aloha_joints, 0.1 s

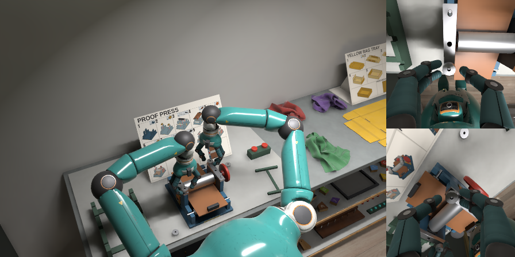R joints -36 146 86 94 -62 95 17, 476 -186 165, 0 -1 -100, -80 -61 0, 33, tips 0 -25 145, 12 25 146, -12 25 146. L joints 144 44 -82 101 -60 89 -10, 401 -21 162, -1 0 -100, -14 -99 0, 34, tips 0 26 145, 12 -25 146, -12 -25 146. Torso joints 374. Base. Camera -372 443 1177, 65 -42 -63, -54 -84 0
[2.514, 0.775, -1.426, 1.767, -1.042, 1.557, -0.180, 0.27, 0.000, 0.026, 0.145, 0.012, -0.025, 0.146, -0.012, -0.025, 0.146, -0.623, 2.553, 1.506, 1.634, -1.082, 1.650, 0.299, 0.26, 0.000, -0.025, 0.145, 0.012, 0.025, 0.146, -0.012, 0.025, 0.146, 0.374, 0.000, 0.000, 0.000]

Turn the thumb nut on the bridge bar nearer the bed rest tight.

[2.574, 0.779, -1.503, 1.762, -0.999, 1.511, 0.294, 0.27, 0.000, 0.026, 0.145, 0.012, -0.024, 0.146, -0.012, -0.026, 0.146, -0.672, 2.548, 1.576, 1.640, -1.111, 1.674, -0.189, 0.26, 0.000, -0.026, 0.145, 0.012, 0.025, 0.146, -0.012, 0.025, 0.146, 0.374, 0.000, 0.000, 0.001]
